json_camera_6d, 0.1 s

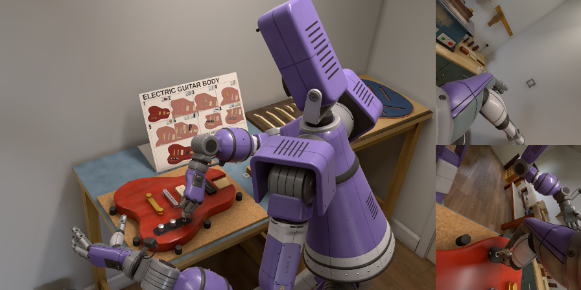R -103 213 1567, -46 77 45, 13 56 -82, 4, tips 16 32 124, 16 58 126, 6 44 63, -10 43 56. L -286 196 1205, -31 -57 76, 95 -24 21, 96, tips 15 12 123, 21 -106 124, 4 -106 125, -13 -107 122. Base. Camera 1181, 5 -81 -58
{"right": {"position": [-0.103, 0.213, 1.567], "rotation": [0.880, 0.316, 0.353, 0.129, 0.557, -0.821], "gripper": 0.004, "thumb": [0.016, 0.032, 0.124], "index": [0.016, 0.058, 0.126], "middle": [0.006, 0.044, 0.063], "ring": [-0.010, 0.043, 0.056]}, "left": {"position": [-0.286, 0.196, 1.205], "rotation": [-0.066, -0.787, -0.614, 0.948, -0.241, 0.207], "gripper": 0.096, "thumb": [0.015, 0.012, 0.123], "index": [0.021, -0.106, 0.124], "middle": [0.004, -0.106, 0.125], "ring": [-0.013, -0.107, 0.122]}, "base": [0.000, 0.000, 0.000]}

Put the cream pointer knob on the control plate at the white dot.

{"right": {"position": [-0.103, 0.213, 1.568], "rotation": [0.878, 0.308, 0.367, 0.156, 0.541, -0.826], "gripper": 0.000, "thumb": [0.017, 0.049, 0.118], "index": [0.019, 0.040, 0.119], "middle": [0.006, 0.045, 0.063], "ring": [-0.010, 0.043, 0.056]}, "left": {"position": [-0.286, 0.196, 1.205], "rotation": [-0.066, -0.787, -0.614, 0.948, -0.241, 0.206], "gripper": 0.096, "thumb": [0.015, 0.012, 0.123], "index": [0.021, -0.106, 0.124], "middle": [0.004, -0.106, 0.125], "ring": [-0.013, -0.107, 0.122]}, "base": [0.000, 0.000, 0.000]}
